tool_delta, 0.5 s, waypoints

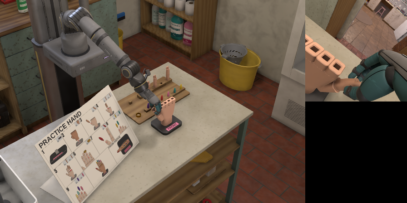R 11 1121 1306, 13 99 11, 66 0 -75, 12, tips 13 27 104, 18 51 105, 4 52 105. Base. Camera 1251, 0 63 77, 100 0 0

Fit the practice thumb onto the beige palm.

R500500501500500500504t500497500i500503500m500502500
